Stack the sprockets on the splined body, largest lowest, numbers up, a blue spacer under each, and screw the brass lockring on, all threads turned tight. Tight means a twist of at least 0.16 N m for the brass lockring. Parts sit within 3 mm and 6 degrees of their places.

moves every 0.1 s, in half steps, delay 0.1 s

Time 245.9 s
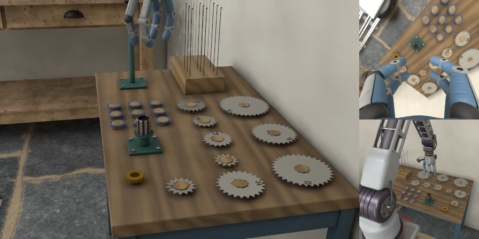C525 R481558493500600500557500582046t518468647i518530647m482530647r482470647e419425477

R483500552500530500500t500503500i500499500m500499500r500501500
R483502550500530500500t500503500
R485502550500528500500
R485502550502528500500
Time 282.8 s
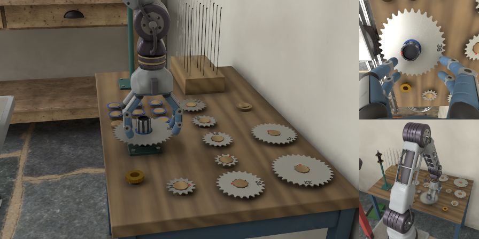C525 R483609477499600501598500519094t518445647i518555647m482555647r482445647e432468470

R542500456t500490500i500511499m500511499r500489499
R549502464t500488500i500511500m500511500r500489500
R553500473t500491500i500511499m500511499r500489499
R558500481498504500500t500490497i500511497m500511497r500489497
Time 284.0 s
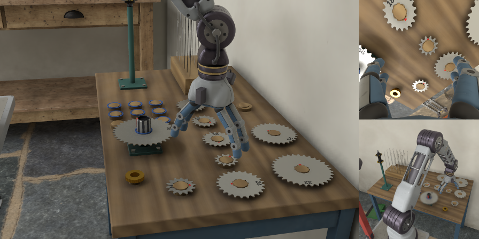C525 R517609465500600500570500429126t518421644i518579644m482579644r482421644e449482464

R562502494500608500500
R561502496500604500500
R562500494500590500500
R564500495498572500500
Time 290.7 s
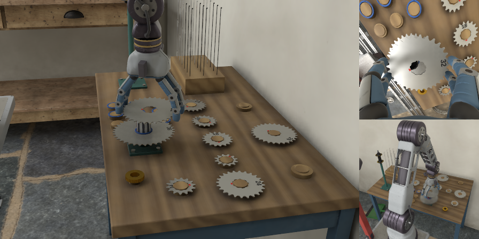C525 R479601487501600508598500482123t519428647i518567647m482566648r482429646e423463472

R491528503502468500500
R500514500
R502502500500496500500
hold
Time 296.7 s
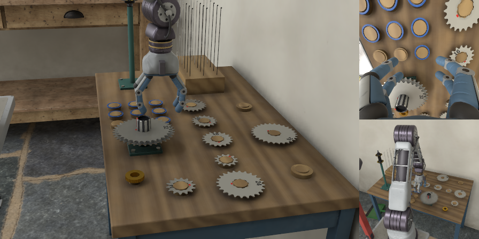C525 R485612519499600500599501513075t518450647i518541647m482543647r482457647e433474492

R507530519500492500500t500509500i500490500m500488500r500511500
R503528509500494498500t500509500i500495500m500495500r500505500
R500522502500496498500t500509500i500497500m500495500r500505500
R500510500t500509500
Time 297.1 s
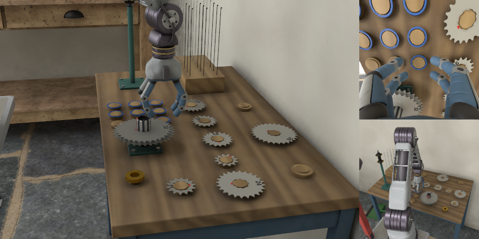C525 R487617523500600500598500518054t518461647i518531647m482532647r482467647e437478497

Rt500505500r500503500
Ri500499500r500501500
Rt500504499i500493499m500493499r500507499
Rt500502500i500499500m500500499r500501500
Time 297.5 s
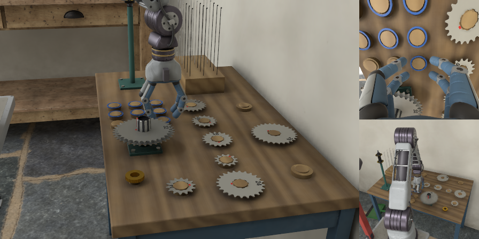C525 R487618523500600500598500519044t518468647i518529647m482528647r482471647e438479497

Rt500502500i500501500m500501500
hold
hold
R498512500r500499500
R498522500
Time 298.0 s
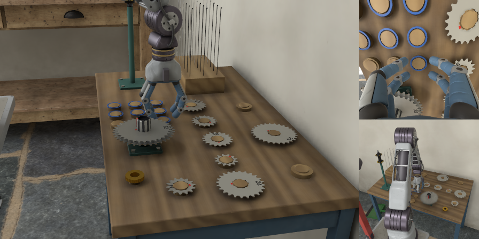C525 R487618523500600500598500519043t518470647i518529647m482529647r482471647e438479497

R500528500
R500522500
R500514500
hold
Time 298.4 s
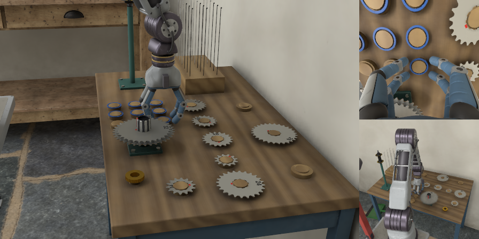C525 R487623523500600500598500519043t518470647i518529647m482529647r482471647e440481499

hold
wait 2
Rt500504500i500496500m500496500r500504500
Rt500507500i500493500m500493500r500507500
Rt500510500i500490500m500490500r500510500
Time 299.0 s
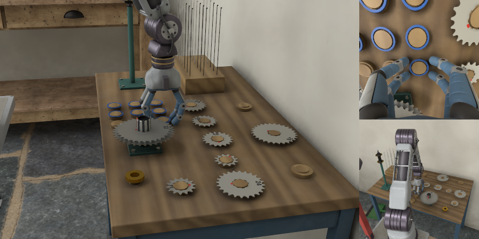C525 R487623523500600500598500519036t518474647i518526647m482526647r482474647e440482499

Rt500505500i500495500m500495500r500505500
Rt500505500i500495500m500495500r500505500
Rt500503499i500496499m500495499r500504499
Rt500504498i500495498m500495498
Rr500504498
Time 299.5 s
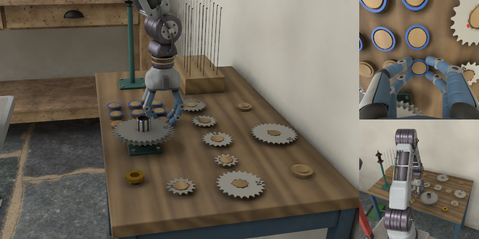C525 R487623523500600500598500519026t518479647i518521647m482521647r482479647e440482499

hold
Rt500503499
hold
R500492500
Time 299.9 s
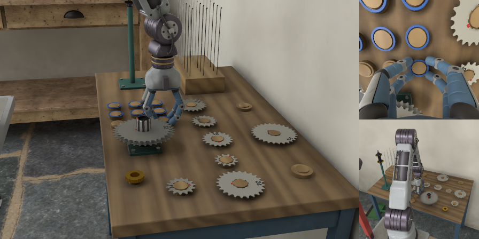C525 R487623523500600500598500519025t518479646i518521646m482521646r482479646e440482499

R500480500
R498466489
R493456472502500502500
R485446447504500503500
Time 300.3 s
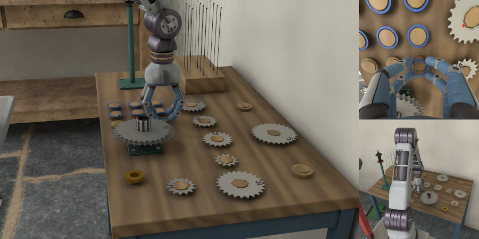C525 R486617520500600500598500519025t519479646i518521646m482521646r482479646e437478496

R477438421506500501500
R470432402506500501500
R468430391506500503500
R469446395506500503500
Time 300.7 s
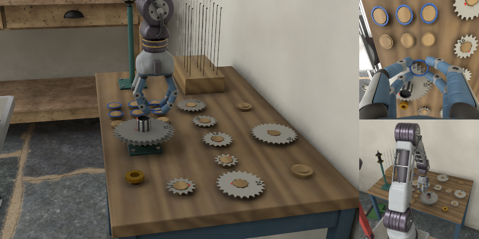C525 R480604502499600505598500519025t519479646i518521646m482521646r482479646e426466481

R473474408504500503500
R481506436504498503500
R491528468
R497530491502500500500
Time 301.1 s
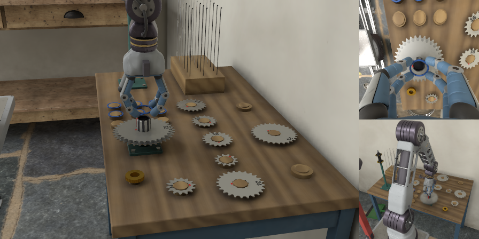C525 R476603488498600508598501520025t519479646i518521646m482521646r482479646e423464473

R500518500
R500504500
hold
hold
hold
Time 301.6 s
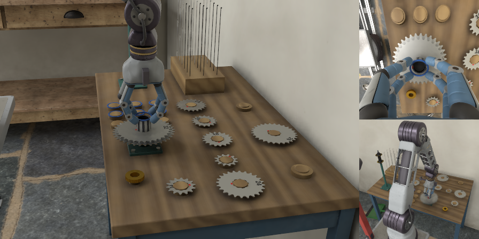C525 R476605488498600508598501519025t519479646i518521646m482521646r482479646e425465473

R500504500
R500506498
R500506498
R502504500
R499502504
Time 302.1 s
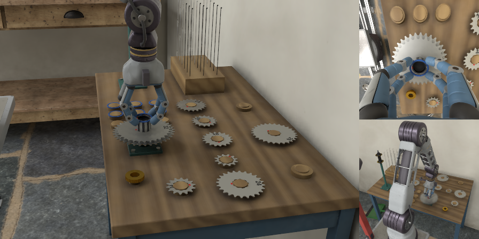C525 R476606488498600508598501519025t519479646i518521646m482521646r482479646e426465473

R497502504
R497500504498500500500
R502502502494500499500
R502502502490500498500
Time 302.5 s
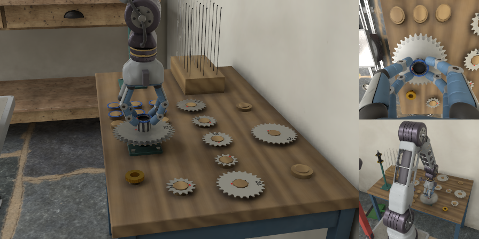C525 R476606489498600507598501519025t519479646i518521646m482521646r482479646e426465474

R500502500490500498500
hold
R500500500
hold
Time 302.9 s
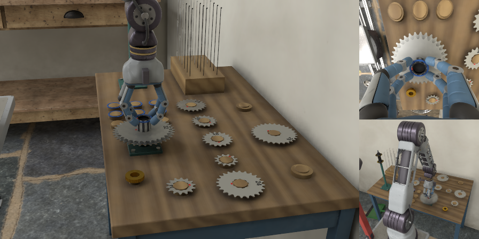C525 R476606489499600502598501519025t519479646i518521646m482521646r482479646e426465476

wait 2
R500510500498500500500
R500518500
R500524500
R500520500
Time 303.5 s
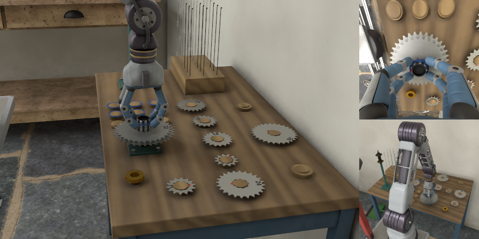C525 R476609489499600501598501519025t519479646i518521646m482521646r482479646e427466476

hold
R500504500
hold
hold
hold
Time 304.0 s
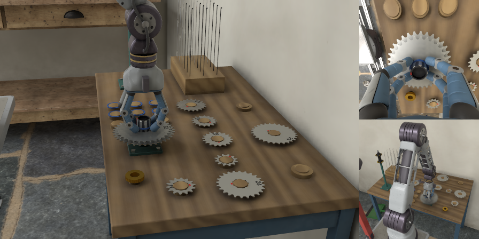C525 R476611489499600501598501519026t519479647i518521646m482521646r482479646e429468477

Rt500501500i500498500m500498500r500502500
Rt500501500i500499500m500499500r500501500
Rt500499500i500501500m500501500r500499500
hold
Rt500499500i500501500m500501500r500499500
Rt500499500i500501500m500502500r500498500
Rt500494500i500505500m500506500r500495500
Rt500493500i500507500m500507500r500493500
Ri500505500m500505500r500495500
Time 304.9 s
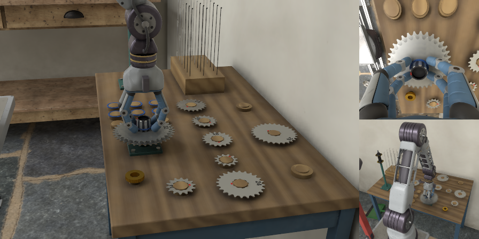C525 R476611489499600501598501519032t519476647i518524647m482524647r482476646e429468477

Ri500503500r500497500
hold
hold
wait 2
R500478500500494500500t500497500i500504500m500504500r500496500
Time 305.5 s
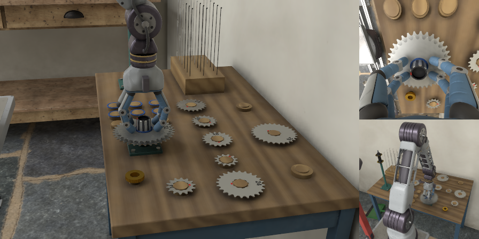C525 R476611489499600501598501519042t519471647i518529647m482529647r482471646e429468477

R504458501500486500500t500493500i500507500m500507500r500493500
R531448507500478498500t500490500i500510500m500510500r500490500
R563460513500474500500t500489500i500511500m500511500r500489500
R596484520500472500500t500489500i500512500m500512500r500488500
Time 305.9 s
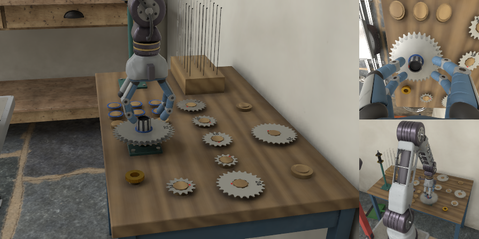C525 R482602490499600501595500532062t519461647i518539647m482538647r482462646e426465476

R616510524500470500500t500489500i500512500m500512500r500488500
R626526525500470500500t500489500i500512500m500512500r500488500
R626528525500472500500t500489500i500511500m500512500r500489500
R627528526500472498500t500489500i500511500m500511500r500489500
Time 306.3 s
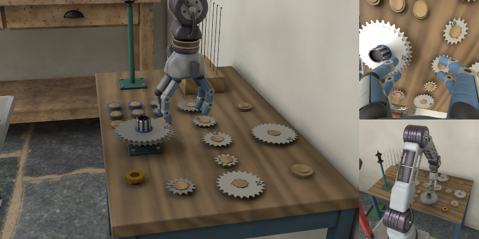C525 R503605494498600501587501549087t519448647i518551647m482551647r482449647e437473478

R627528526498472498500t500489500i500511500m500511500r500489500
R626528525498472498500t500488500i500512500m500511500r500488500
R626528525500472498500t500490500i500511500m500511500r500489500
R626528525501472496500
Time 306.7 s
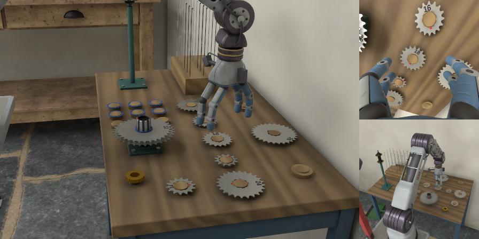C525 R529610499498600500576501565117t519433647i518566647m482565647r482434647e454490482

R624528525501472496500
R610524523500470498500
R592522518500472498500
R565518513500476498500
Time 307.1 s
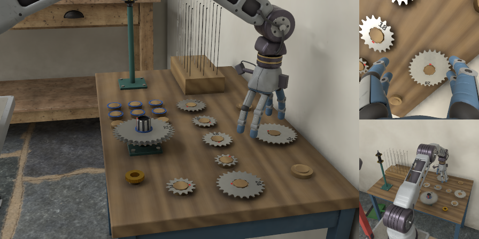C525 R553616504498600500561501579126t519429647i518571647m482571647r482429647e468512485

R539516509500482498500
R517510505500490498500
hold
hold
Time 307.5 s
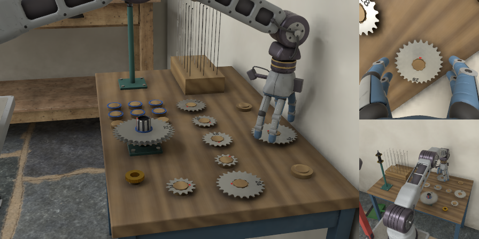C525 R560619505499600500552501586126t519429647i518571647m482571647r482429647e473525486

hold
hold
R500510498
R500520498
R500526498
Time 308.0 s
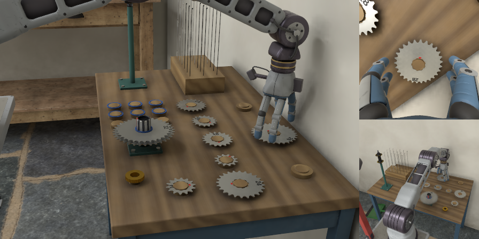C525 R560620505500600500552500585126t519429647i518571647m482571647r482429647e473526486

R500520500
R500514500
hold
hold
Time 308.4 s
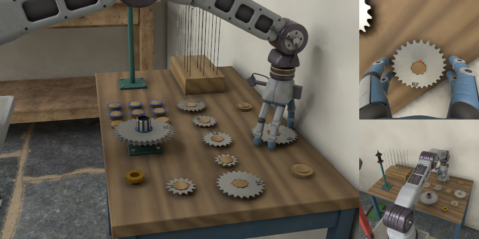C525 R560624505500600500552500585126t519429647i518571647m482571647r482429647e474527486

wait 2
Rt500504500i500497500m500497500r500503500
Rt500507500i500494500m500494500r500507500
Rt500509500i500491500m500491500r500509500
Rt500510500i500490500m500490500r500510500
Ri500490499m500490499r500510499
Rt500496500i500499500m500499500r500501500
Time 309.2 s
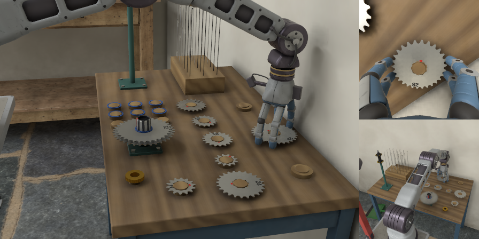C525 R560624505500600500552500585108t519438647i518562647m482562647r482438647e474527486

Rt500500501i500493502m500494502r500506502
Rt500503502i500491503m500492503r500509503
Rr500510502
hold
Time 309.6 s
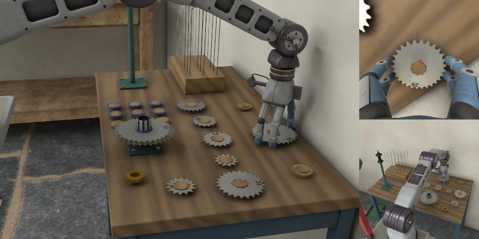C525 R560624505500600500552500585107t519437648i518561648m482560648r482438647e474527486

Rm500493501
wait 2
R500486500
R496474499500498498500
R479464494502490500500
R453464490502482502500
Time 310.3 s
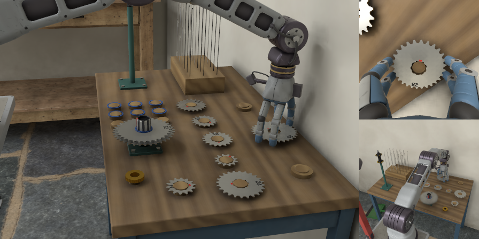C525 R560621505500600500552500586107t519437648i518560648m482560648r482438647e473525486

R418464482502472502500
R392468480500466502500r500510502
R374472475499462504500
R368474476499462506500
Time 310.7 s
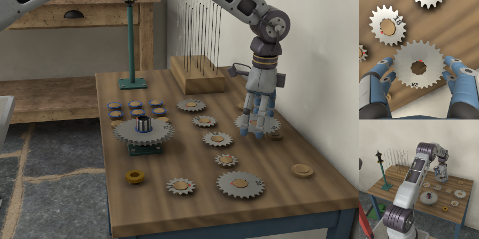C525 R545614502499600501536500593107t519437648i518560648m482560648r482438647e465506484

R366474475501462506500
R366474475499462506500
R369474474499462506500
R369472474499462506500
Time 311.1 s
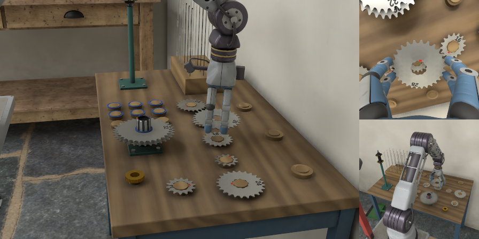C525 R518609497496600500509500600107t519437648i518560648m482560648r482438647e450485481

R369474474499462506500
R370474476499462506500
R384480478497462506500
R404488482497464506500
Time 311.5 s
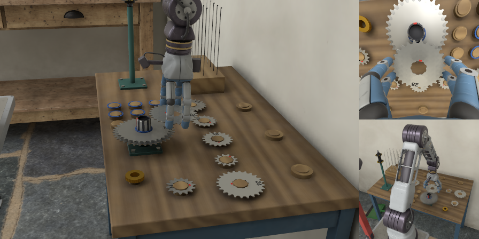C525 R491604492494600498482501598107t519437648i518560648m482560648r482438647e434471478

R437506487497468504500
R466516494499474504500
R490516498
R498506500500496502500
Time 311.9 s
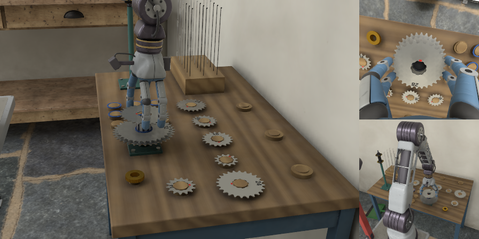C525 R476605489492600495459501591107t519437648i518560648m482560648r482438647e427466478

hold
hold
hold
R502502500498500502500
R502504500
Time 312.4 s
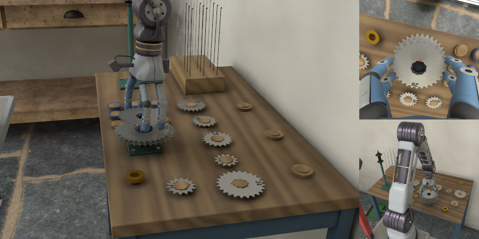C525 R476605489492600495458502591107t519437648i518560648m482560648r482438647e428467478

R502504502
R500502502t499503500
R498502500
R496500497
